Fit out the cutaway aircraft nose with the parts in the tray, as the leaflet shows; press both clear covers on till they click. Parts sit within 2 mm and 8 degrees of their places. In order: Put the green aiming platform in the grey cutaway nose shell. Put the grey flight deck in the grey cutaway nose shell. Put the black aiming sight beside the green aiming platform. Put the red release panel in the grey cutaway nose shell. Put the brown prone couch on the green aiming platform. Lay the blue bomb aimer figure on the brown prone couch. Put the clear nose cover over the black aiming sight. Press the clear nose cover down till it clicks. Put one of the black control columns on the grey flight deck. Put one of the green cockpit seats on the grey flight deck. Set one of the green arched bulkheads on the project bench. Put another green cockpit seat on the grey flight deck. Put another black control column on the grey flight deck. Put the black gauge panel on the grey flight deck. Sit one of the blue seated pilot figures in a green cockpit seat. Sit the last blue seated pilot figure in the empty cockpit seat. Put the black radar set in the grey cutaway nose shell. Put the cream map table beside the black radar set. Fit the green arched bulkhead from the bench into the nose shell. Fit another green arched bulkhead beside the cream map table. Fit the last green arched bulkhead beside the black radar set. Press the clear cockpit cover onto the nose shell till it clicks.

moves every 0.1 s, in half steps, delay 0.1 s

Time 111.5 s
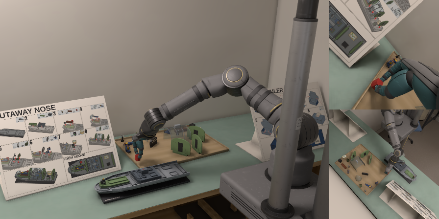C520 R478662567500600501449499586003t513528604i513549606m506537557e565581550

R461458403498508499500
R455462387497508501500
R453468381499508502500m500500498
R458480390500508500500
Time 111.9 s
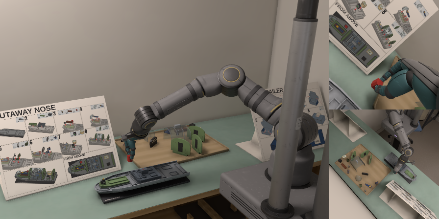C520 R471656551500600500452500588003t513528604i513549606m506537555e558580542

R463494404500506500500
R473510429500504500500
R480522450499504502500
R491526473
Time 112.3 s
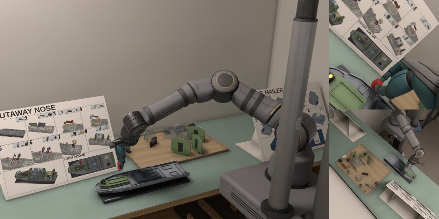C520 R465657537500600500455500589003t513528604i513549606m506537554e551584535

R496524489
R500516500
hold
hold
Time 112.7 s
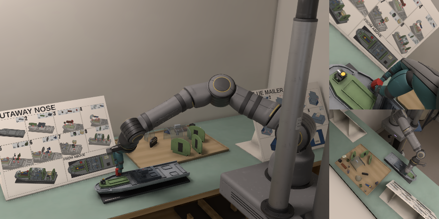C520 R464660535500600500456500590003t513528604i513549606m506537554e550586534

hold
R504500497502502501500
R506504496504502502500
hold
R504506502
